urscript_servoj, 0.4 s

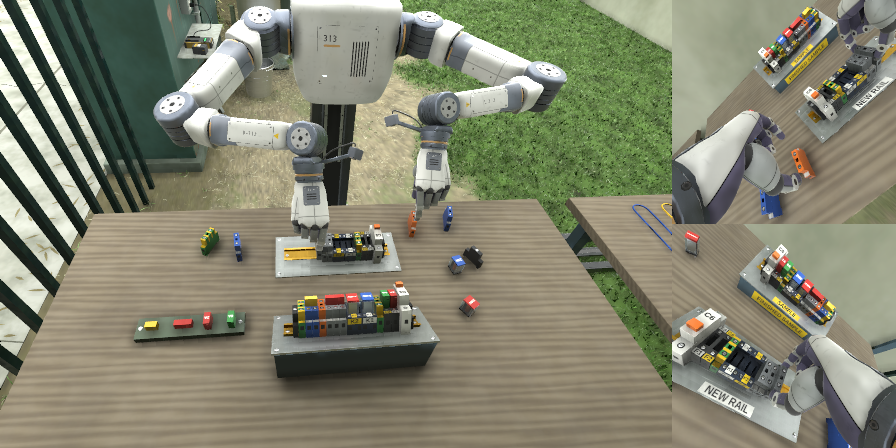R joints 69 35 -73 105 41 -82 65, 592 -107 62, 0 1 -100, 100 1 0, 22, tips 15 20 124, 15 70 125, 7 45 63, -10 43 56, -22 42 51. L joints 81 49 -85 121 51 -75 67, 522 135 91, 0 0 -100, -98 18 0, 39, tips 15 -9 124, 15 -84 125, 6 -43 74, -10 -40 66, -21 -39 60. Torso joints 665. Base. Camera 1140 -158 693, -68 11 -72, 10 99 5
servoj([1.2027, 0.6195, -1.2787, 1.8337, 0.7191, -1.4300, 1.1375]) # right
rq_move(196) # right
set_thumb([0.015, 0.020, 0.124]) # right
set_index([0.015, 0.070, 0.125]) # right
set_middle([0.007, 0.045, 0.063]) # right
set_ring([-0.010, 0.043, 0.056]) # right
set_little([-0.022, 0.042, 0.051]) # right
servoj([1.4197, 0.8518, -1.4915, 2.1200, 0.8859, -1.3040, 1.1614]) # left
rq_move(150) # left
set_thumb([0.015, -0.009, 0.124]) # left
set_index([0.015, -0.084, 0.125]) # left
set_middle([0.006, -0.043, 0.074]) # left
set_ring([-0.010, -0.040, 0.066]) # left
set_little([-0.021, -0.039, 0.060]) # left
set_torso([0.665])
set_base([0.000, 0.000, 0.0000])

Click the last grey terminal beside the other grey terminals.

servoj([1.1746, 0.6141, -1.3177, 1.8028, 0.6823, -1.3754, 1.1542]) # right
rq_move(237) # right
set_thumb([0.016, 0.034, 0.122]) # right
set_index([0.017, 0.056, 0.122]) # right
set_ring([-0.010, 0.044, 0.056]) # right
set_little([-0.021, 0.041, 0.052]) # right
servoj([1.4174, 0.8479, -1.4932, 2.1088, 0.8867, -1.2985, 1.1561]) # left
rq_move(151) # left
set_little([-0.021, -0.039, 0.059]) # left
set_base([0.000, 0.000, -0.0005])
